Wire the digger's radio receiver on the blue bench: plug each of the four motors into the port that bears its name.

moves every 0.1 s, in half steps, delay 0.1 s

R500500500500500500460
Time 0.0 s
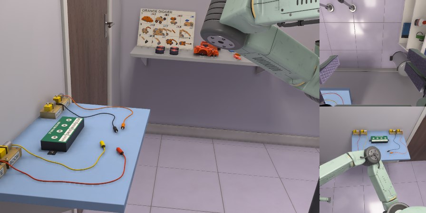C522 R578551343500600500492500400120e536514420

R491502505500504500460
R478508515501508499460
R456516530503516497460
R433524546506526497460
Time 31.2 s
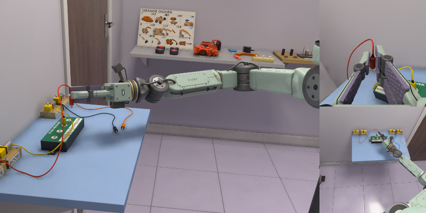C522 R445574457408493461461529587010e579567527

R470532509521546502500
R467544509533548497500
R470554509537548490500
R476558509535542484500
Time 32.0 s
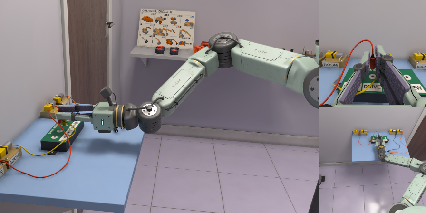C522 R437591460400505508508498600010e555548513

hold
R500500500
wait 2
R500506500
R499510499
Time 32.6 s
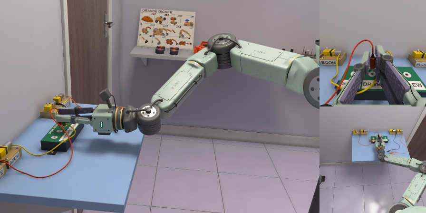C522 R437591460400506507507498600010e555549513

R499512499
R500510500
R501512501
R500512500500500497500
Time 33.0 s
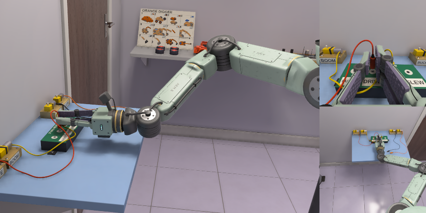C522 R437594460400506507507498600010e555551513

R500514500
R500518500499500496500
R500524500500500494500
R500530500
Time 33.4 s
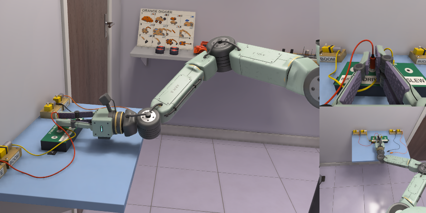C522 R437594460400506507507498600010e555551513

R500532500499500493500
R500532500
R500532500
hold
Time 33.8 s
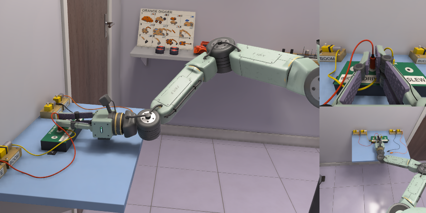C522 R437595460400505508507498600010e555552513

R500530500499500490500
R500530500
hold
R500530500499498493500
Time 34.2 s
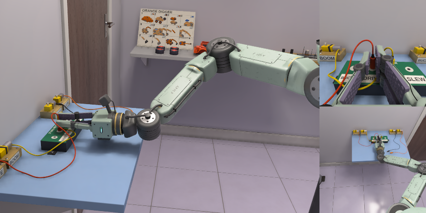C522 R437595460400506508508498600010e555552513

R501530501499490493500
R500528503499480493500
R500528503500474492500e523496519
R500528503500474492500
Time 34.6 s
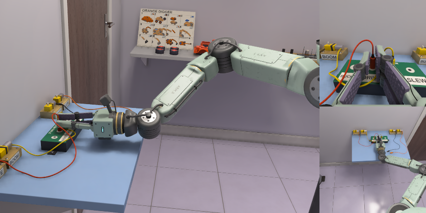C522 R437596460400505495495498600010e559552516

R500528503500476492500
R500528503500482492500
R500526500500496492500
R500526497500512494500
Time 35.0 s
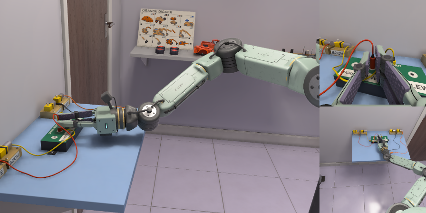C522 R437596461402506483483498599010e563553519

R500526497500524494500
R499526496499530493500
R499526496499532493500
R499526496499532493500
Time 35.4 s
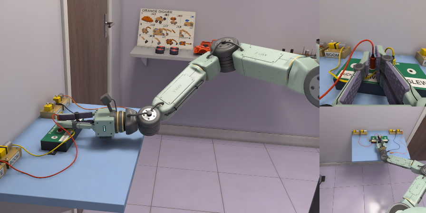C522 R437596460400506504504498600010e556552514

R499526496499532493500e456504462
R499526496499530493500
R499526499499524493500
R499526499497516491500
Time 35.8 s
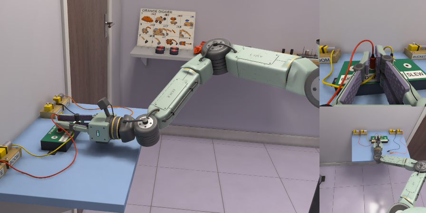C522 R437596459403506524524498597010e548553506

R500528500497500491500
R500528503499486493500
R500528503499476493500
R500526503499474493500
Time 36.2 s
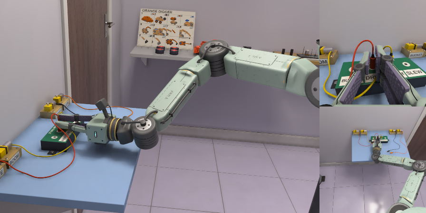C522 R437596460402505521521498598010e550553509

R500518503500478494500
R501510501502486496500
R500504500500494497500
R500502500
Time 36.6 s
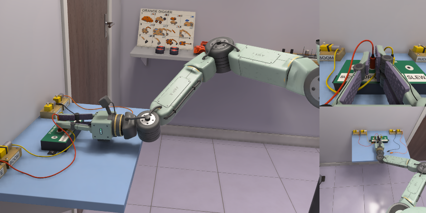C522 R437596460400506508508498600010e554551512

R500500500500498500500
hold
hold
R500500500500500500514
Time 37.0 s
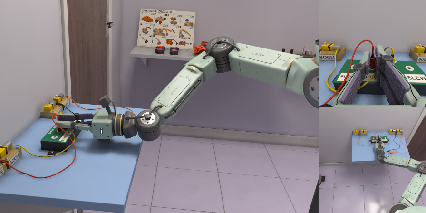C522 R437596460400506507507498600010e555551513

hold
hold
R500502500
hold
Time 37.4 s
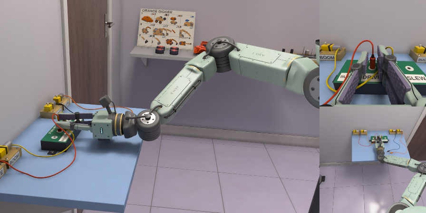C522 R437596460400506507507498600024e555551513

hold
hold
hold
R516500499
R535498497
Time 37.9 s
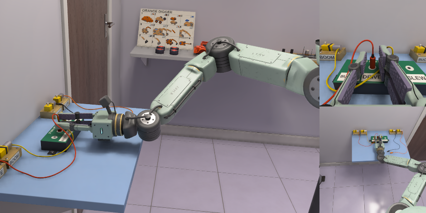C522 R439596460400506507507498600024e555551513

R555480498499502499500
R565462500496506496500e529456519
R562446505492516488500
R555442509487524480500
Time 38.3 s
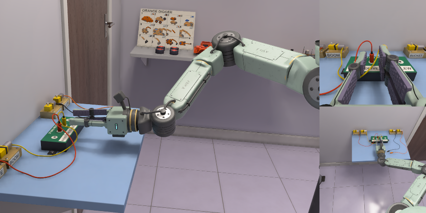C522 R451589460401510512512501599024e561543517

R548446510484528474500
R548456510485530473500
R542464513487530468500
R536470515486530467500
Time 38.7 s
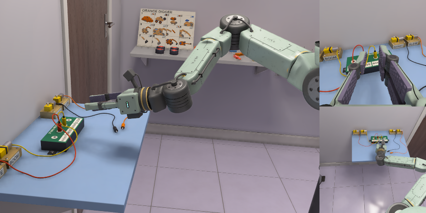C522 R461580462410532530533507594024e563530515

R529478522480532464500
R522490526476532462500
R516502529469532461500
R512512530466532461500
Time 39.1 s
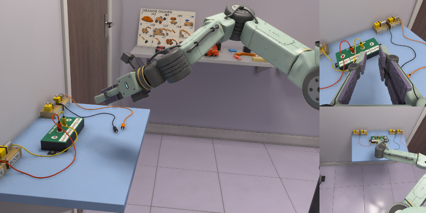C522 R466577468430559540555510583024e563525514

R510520532462532459500
R509526530462530459500
R509528530462530459500
R507526531462530459500
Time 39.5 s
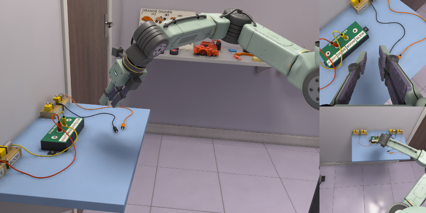C522 R468582474461586531576511564024e561530514

R507526531460530460500
R510528532460530463500e483532497
R509530527462528467500e483536497
R508532523464526470500e485536495
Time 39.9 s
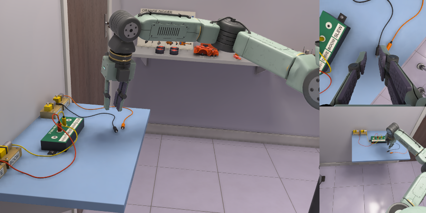C522 R470588481491599509590504544024e557537513

R507532516472518479500
R504526510483512488500
R503514503493506496500
R501506501
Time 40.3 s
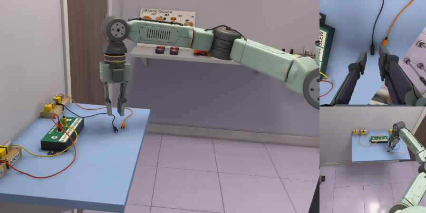C522 R471593483502600494594500534024e555543512

R500502500500500500500
hold
R500502500500500500494
R499510501
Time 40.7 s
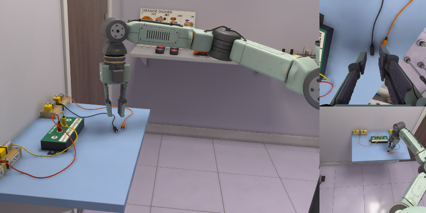C522 R471594483502600494594500534021e555543513

R496524504500498500500
R496544504500496500500
R497554503
R499550501e503518503
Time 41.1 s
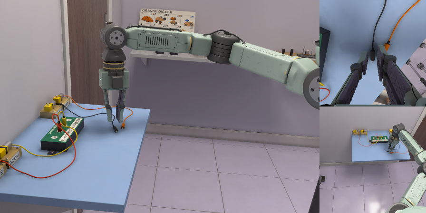C522 R470603484503600494593500536018e555547513

R500534503e503510503
R501516501
hold
R500504500500500500482
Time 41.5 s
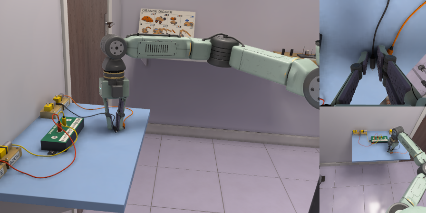C522 R470606484502600494593500536018e555549513

hold
hold
R499504499
hold
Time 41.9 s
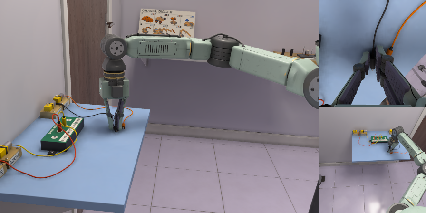C522 R470606484502600494593500536010e555549513

hold
hold
hold
hold
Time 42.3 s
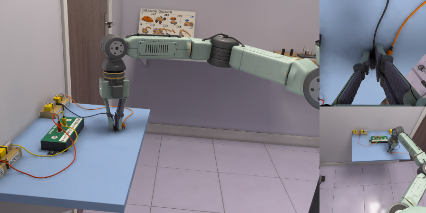C522 R470606484502600494593500536010e555549513

hold
R499486499
R497466497503498503500
R490436490512490513500
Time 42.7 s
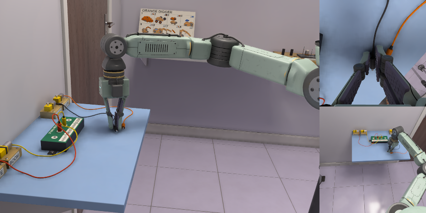C522 R470603484502600495593500536010e555547513

R482418478523482525500e506440497
R477416467533476535500
R475426461535474541500
R470434459535474544500
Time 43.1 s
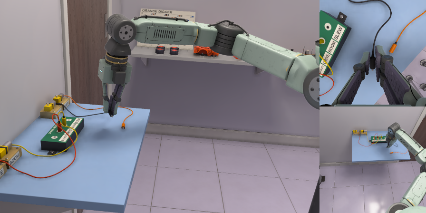C522 R465586478478596515585512552010e558535513

R466440458534474545500
R462450456532474546500
R459456456531474548500e506472495
R453464456529474549500e500482494
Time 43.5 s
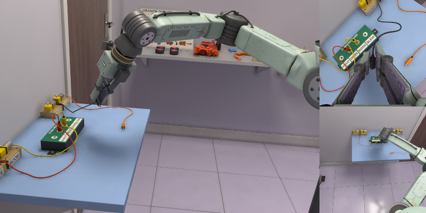C522 R458575469444577529567522570010e559528512

R451472456528474551500e495496494
R452486454528472548500e490510495
R455498454528470545500
R459512456527470541500
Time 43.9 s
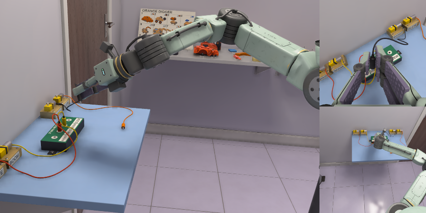C522 R447571459416546528542525587010e557529510

R463524463526472536500
R466536469527472535500
R467546476530474532500
R471560483533476527500
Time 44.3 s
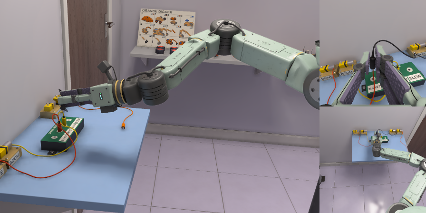C522 R439579451402516514516511598010e553539510

R476572489532480522500
R485564495521486513500
R493548498511492506500
R499524501
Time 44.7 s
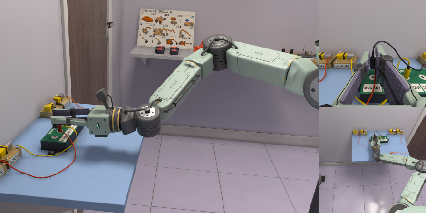C522 R436591450400506507507498600010e551550509

hold
R499502501
R499500501
hold
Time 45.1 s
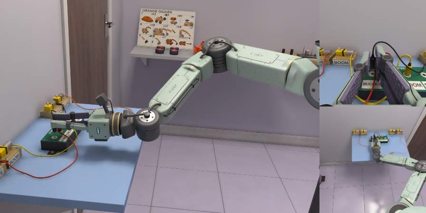C522 R436591450400506507507498600010e551551509

R500504500
R500510500501500501500
R500512500
R500512500
R500510500501500499500
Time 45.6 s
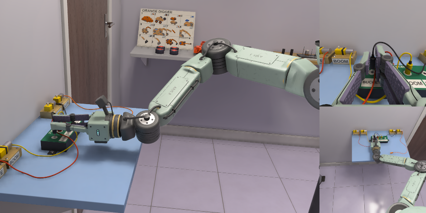C522 R436593450400505507507498600010e550553509

R500512500500500497500
R500514500e496496496
R500518500499500496500e496498496
hold
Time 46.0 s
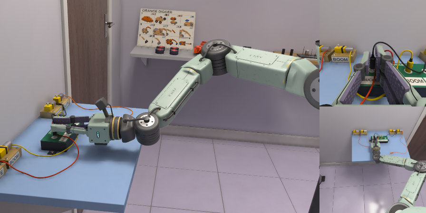C522 R436594450400506507507498600010e550552508

hold
R500518500
hold
R500516500
R499508501500500497500
R499502501
R499506501500494497500
